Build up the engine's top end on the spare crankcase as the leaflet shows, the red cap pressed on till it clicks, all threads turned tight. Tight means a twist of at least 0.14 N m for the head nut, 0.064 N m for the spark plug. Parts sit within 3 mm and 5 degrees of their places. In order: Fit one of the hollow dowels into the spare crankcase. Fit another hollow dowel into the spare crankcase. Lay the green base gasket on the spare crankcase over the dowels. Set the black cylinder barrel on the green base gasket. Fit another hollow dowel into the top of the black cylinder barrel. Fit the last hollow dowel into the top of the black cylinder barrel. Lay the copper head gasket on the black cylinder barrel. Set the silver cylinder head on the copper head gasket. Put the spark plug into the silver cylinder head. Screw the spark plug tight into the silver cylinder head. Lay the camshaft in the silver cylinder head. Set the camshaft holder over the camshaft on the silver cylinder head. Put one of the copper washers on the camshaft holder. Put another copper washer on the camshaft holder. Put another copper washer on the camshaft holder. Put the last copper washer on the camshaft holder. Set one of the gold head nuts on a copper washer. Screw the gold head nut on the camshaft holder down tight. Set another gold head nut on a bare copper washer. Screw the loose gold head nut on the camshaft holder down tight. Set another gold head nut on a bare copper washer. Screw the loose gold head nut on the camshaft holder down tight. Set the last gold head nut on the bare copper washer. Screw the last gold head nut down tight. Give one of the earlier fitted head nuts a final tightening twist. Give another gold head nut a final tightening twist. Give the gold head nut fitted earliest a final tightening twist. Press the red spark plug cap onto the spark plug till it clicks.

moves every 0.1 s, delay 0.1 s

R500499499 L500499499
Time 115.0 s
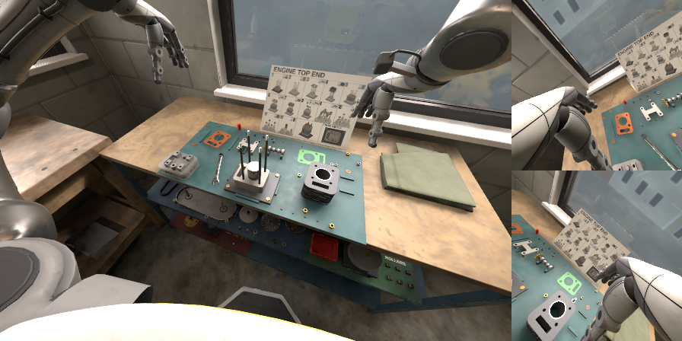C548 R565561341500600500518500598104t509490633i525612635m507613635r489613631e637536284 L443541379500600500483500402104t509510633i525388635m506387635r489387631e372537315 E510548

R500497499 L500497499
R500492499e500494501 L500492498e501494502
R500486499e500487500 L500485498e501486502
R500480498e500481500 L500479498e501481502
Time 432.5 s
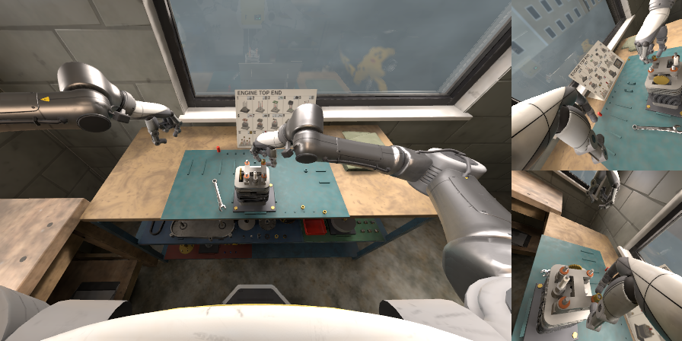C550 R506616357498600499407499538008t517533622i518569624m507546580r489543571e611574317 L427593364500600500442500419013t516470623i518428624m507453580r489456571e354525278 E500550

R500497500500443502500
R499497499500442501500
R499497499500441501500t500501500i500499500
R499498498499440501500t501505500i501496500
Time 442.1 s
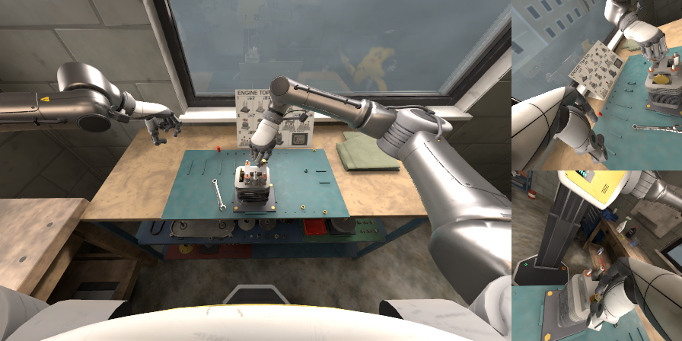C550 R506616357498600497448497414004t517536622i518565623m507547580r489543571e586564332 L427594364500600500442500419013t516470623i518428624m507453580r489456571e355525278 E500550

R502499499500539499500t500501500i500498499
R504499498500556500500t500504499i501496498m500500498r500501498
R504499498501559501500t500506498i501494497m500500496r500500497
R503499498501556501500t500506498r500500497e544493477
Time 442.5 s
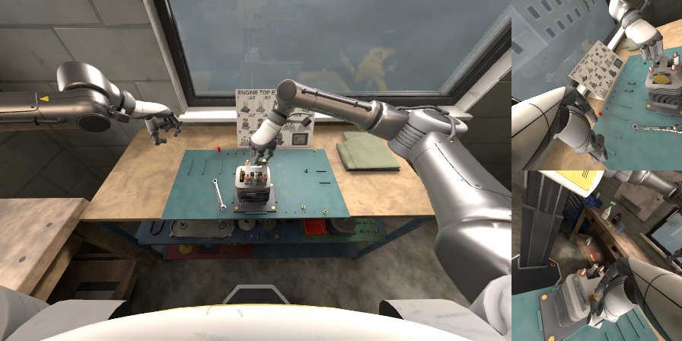C550 R506616358499600498411499454002t518537622i519564623m507547579r489544570e603563325 L428593364500600500442500419013t516470623i518428624m507453580r489456571e355525278 E500550

R501499498501552502500t500506498i501492497m500500497r500500497
R500499498501551502500t500505498m500500497r500500497e525515481
R501499497501551502500t500505498m500500497r500500497
R501499497501553502500t500506498m500500497r500501497
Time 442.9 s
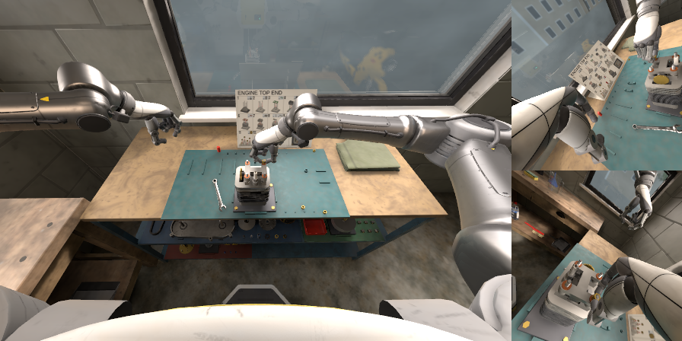C550 R507616358499600500404499529001t518538621i519563623m507547574r489544566e614566318 L427594364500600500442500419013t516470623i518428624m507453580r489456571e355525278 E500550

R500499497501556501500t500506498m500500497r500501497
R500499497502559501500t500506498m500500497r500501497
R500499497502560500500
R499498498501542500500t500504499i501496498
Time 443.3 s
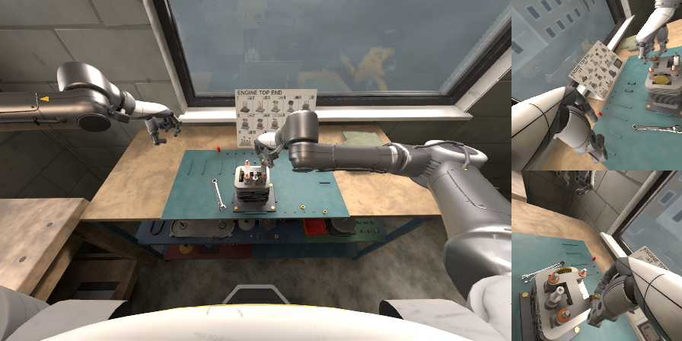C550 R507616358498600502456498590001t518538621i519563623m507547571r489545562e603582319 L427593364500600500442500419013t516470623i518428624m507453580r489456571e355525278 E500550

R499499499501497499500t500501500i500499500m500500501r500500501
R500499499501458499500t500499500i500501500
R502499499501443500500
R503499500500442501500t500499500i500501500m500500501r500500501
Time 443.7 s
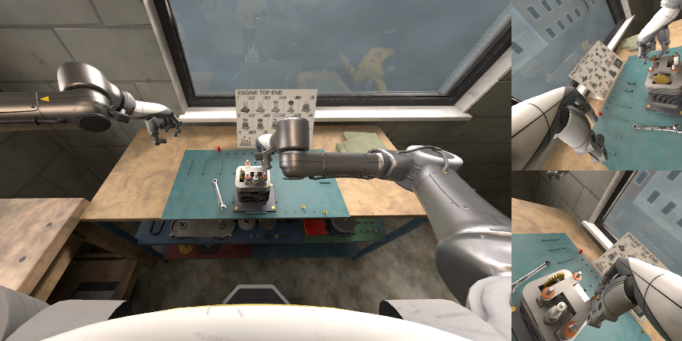C550 R506616358500600502443498582002t518537621i519564624m507547571r489545563e610577318 L428593364500600500442500419013t516470623i518428624m507453580r489456571e355525278 E500550

R502499500499446502500t500499500i500501500
R500498501499449502500t500497500i500503499e503452509
R500497501500450501500
R500497500500451501500t500498500
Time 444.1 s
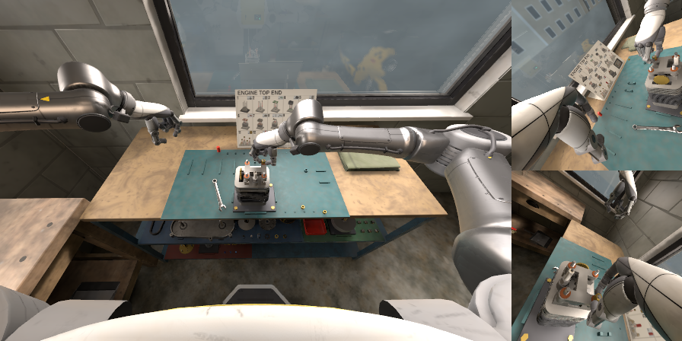C550 R506617358499600501402499517005t517535621i519566623m507547572r489545564e612559320 L427594364500600500442500419013t516470623i518428624m507453580r489456571e355525278 E500550

R499497498499448501500i500501501m500500504r500499503
R500497498498444501500t500499501m500500506r500499505
R499497498498441501500t500502501i500498501m499500508r500499507
R498498498499440500500t500503501i500495500
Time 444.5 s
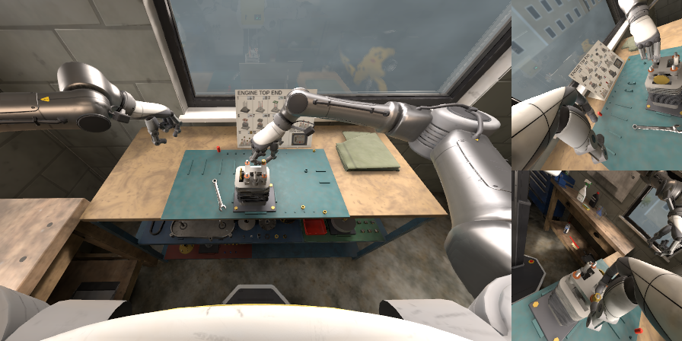C550 R507616358497600499418498443007t517534622i519568624m507546576r489544567e596561329 L427594364500600500442500419013t516470623i518428624m507453580r489456571e355525278 E500550

R499498498499466499500t501504500
R500499498499512499500t500501499i500498499e506499498
R503499498500546499500t500504499i500496498m500501499r500500499
R505499498500558500500t501507498i501494497m500500496r500500497
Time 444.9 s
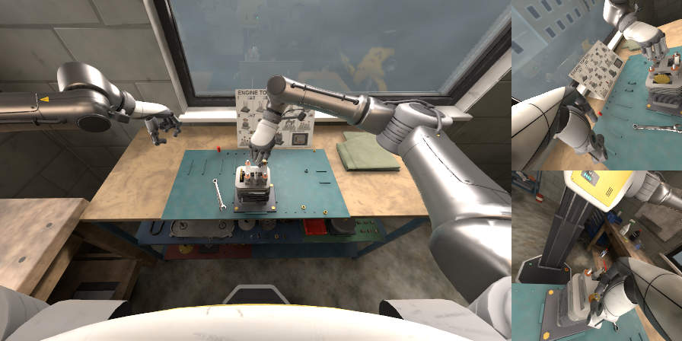C550 R507616358499600498430498428003t517536622i519564623m506546580r489543571e597560328 L428594364500600500442500419013t516470623i518428624m507453580r489456571e356525278 E500550

R504499498500557501500t500508498i501493497e545491478
R502499499501553501500t500506498m500500497r500500497e537489480
R500499498501549501500t500506498i501492497m500500497r500500497e529500482
R500499497501548502500t500505498m500500497r500500497e519522484
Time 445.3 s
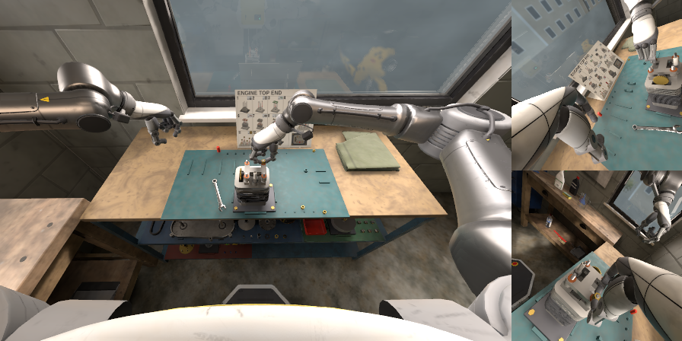C550 R507616358499600500400499500001t518539622i519564623m507547576r489543568e611557321 L427594364500600500442500419013t516470623i518428624m507453580r489456571e355525278 E500550

R501499497501549502500t500506498m500500497r500500497
R501499497501552502500t500507498m500500497r500501497
R500499497501556501500
R499499497501559500500t500506498m500500497r500501497
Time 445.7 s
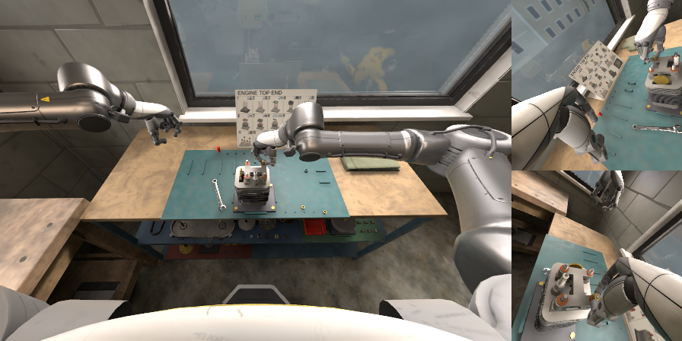C550 R507616358499600501426498568001t518538622i519564623m507547572r489544564e611572318 L427594364500600500442500419013t516470623i518428624m507453580r489456571e355525278 E500550

R499499498502560500500t500506498
R499499498502530500500t500503499i501497499m500500499r500500499
R499499499501483499500t500501500i500501500m500500502r500500502
R501499499500451499500t500500499m500500502e536474488
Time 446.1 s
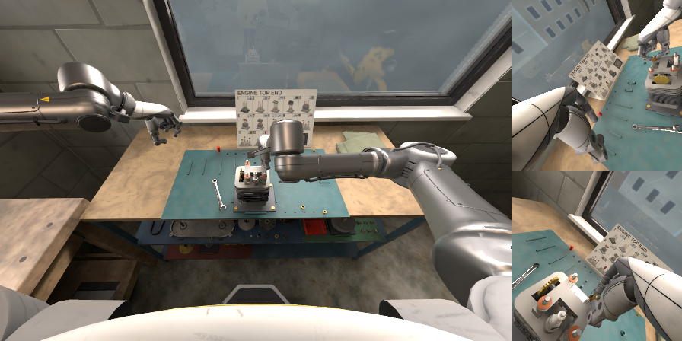C550 R507616358499600502474497596002t517537622i519563623m507547570r489545562e604579320 L427594364500600500442500419013t516470623i518428624m507453580r489456571e355525278 E500550

R502499499500441500500t500499500i500502500
R502498500500443502500i500501500
R500498501500448502500t500498500i500501499e511451503
R500498501500452502500t499497500i499503500
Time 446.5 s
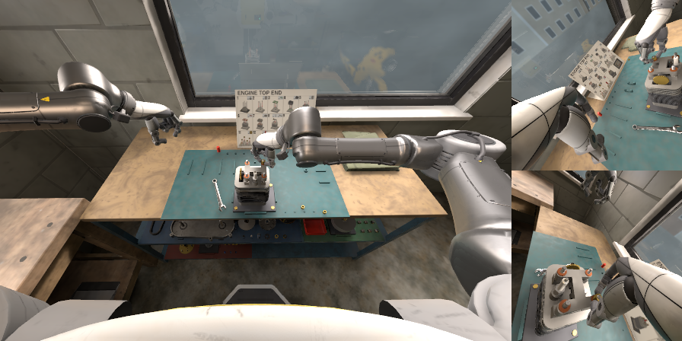C550 R506617358499600501412499547004t517536622i519566624m507547572r489545564e613562319 L427593364500600500442500419013t516470623i518428624m507453580r489456571e354525278 E500550

R501498501499454501500
R500497500499453501500m500500502r500499501e476497516
R499497499499449501500m500500504r500499504
R499498497498444501500t500499500m500500506r500499505
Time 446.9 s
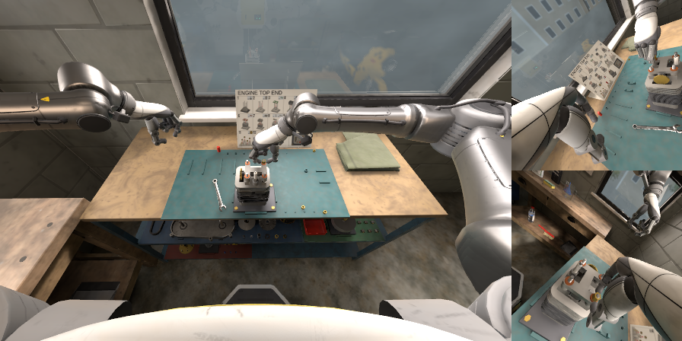C550 R507616358498600501402498480008t517534622i518569624m507547573r489544564e606557325 L427593364500600500442500419013t516470623i518428624m507453580r489456571e355525278 E500550

R499497497498456501500m500500506r500500505
R499497497499478500500m500501504r500500504
R500498498m500500502
Rm500501501
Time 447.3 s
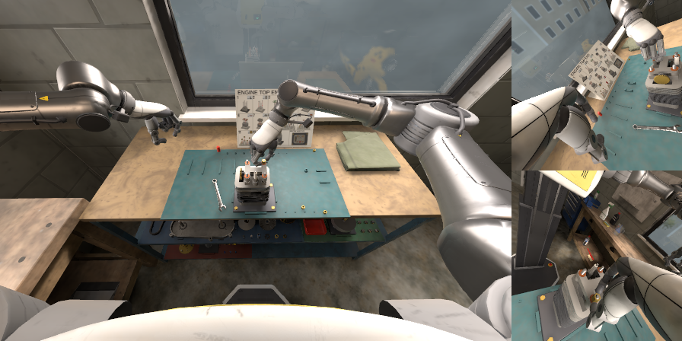C550 R506615357497600498424497435009t517533622i518569624m507547579r489544570e597559329 L427593364500600500442500419013t516470623i518428624m507453580r489456571e355525277 E500550

Rm500500501
hold
R500500499500497500500t500502500i500498500
R500500499500487500500t501504500i501495500
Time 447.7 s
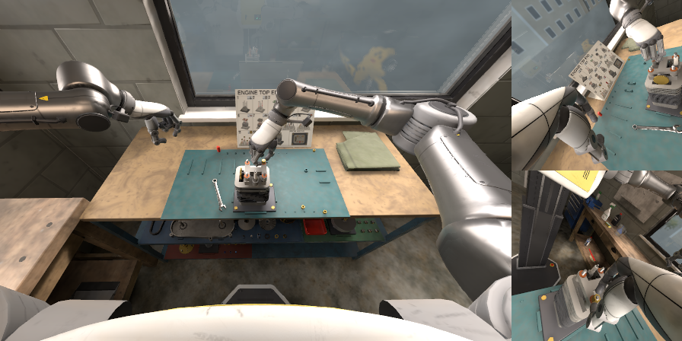C550 R506616358498600498424497435009t517533622i518569624m507547580r489544571e595559329 L427593364500600500442500419013t516470623i518428624m507453580r489456571e355525278 E500550

R501499498500476500500
R501499498500471500500t501504500i501495500e469499511
R500499499500478500500i500497499
R501499499500510499500t500505499i500495498m500500498r500500498
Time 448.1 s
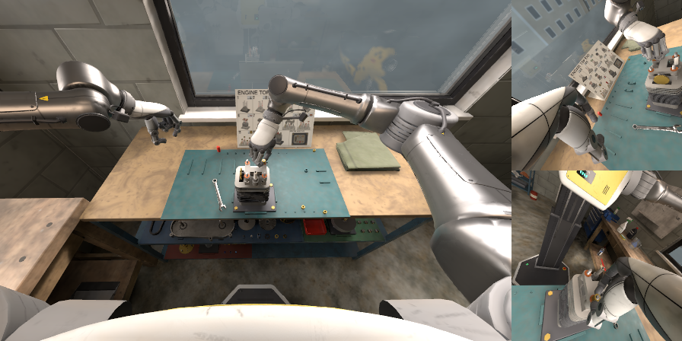C550 R506616357498600497449497414002t517537622i519564624m507547580r489544571e586559333 L427594364500600500442500419013t516470623i518428624m507453580r489456571e355525278 E500550

R502500499500542499500t500507497i501492496m500500496r500500497
R504499498500557500500t500507498i501493497r500500497e550494480
R504499498500558501500t500508498i501493497m500500497r500500497
R503499498501554501500t500508498m500500497r500500497
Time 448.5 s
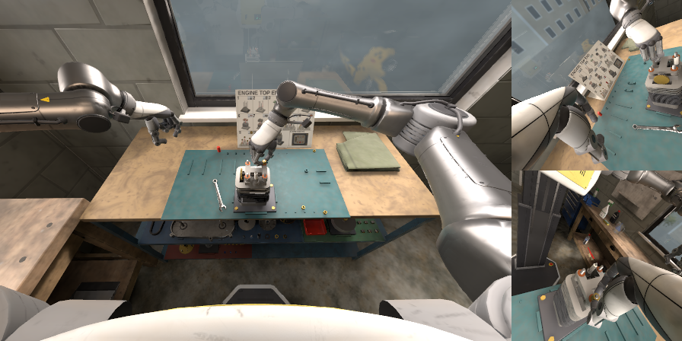C550 R506616358499600499410498456001t518538622i519563624m507547576r489544568e604557325 L428594364500600500442500419013t516470623i518428624m507453580r489456571e355525278 E500550

R502499498501549501500t500507498m500500497r500500497
R501499497500546502500t500507498m500500497r500501497e523510484
R501499496501546502500t500506497m500500497r500501497
R501499496501548502500t500506497i501494497m500500497r500501497
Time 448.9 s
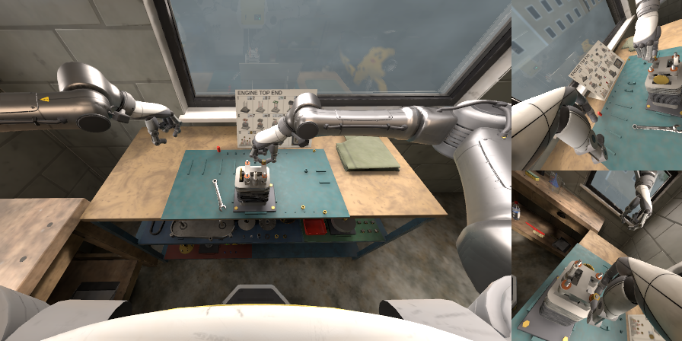C550 R507616358499600500403499526001t518538623i519563624m507547572r489544564e614559319 L427594364500600500442500419013t516470623i518428624m507453580r489456571e355525278 E500550

R500500496501553501500t500506498i501494498m500500497r500501497
R500499497501557501500t500506498m500501497
R499499497502560501500t500507498i501493497r500501498
R499499498502552500500t500505498i501494497m500501499r500501499
